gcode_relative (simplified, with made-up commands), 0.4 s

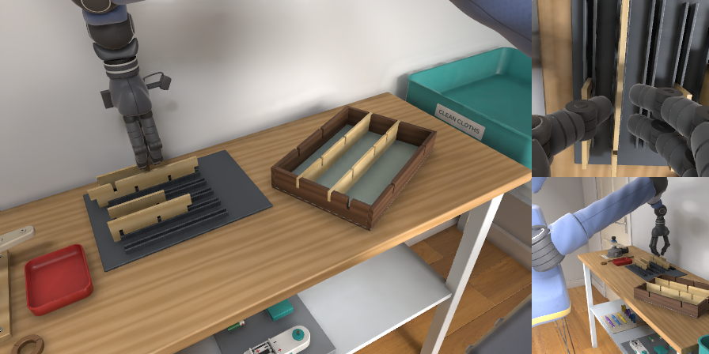R 832 185 950, -4 0 -100, -100 0 4, 14, tips 0 -19 177, 15 17 178, -15 17 178. Base. Camera 76 289 1425, 71 -36 -61, -48 -88 -4

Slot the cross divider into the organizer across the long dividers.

G91 G1 X0.9 Y-1.3 Z-18.9 A0.5 B-0.1 C-0.5 S14.1
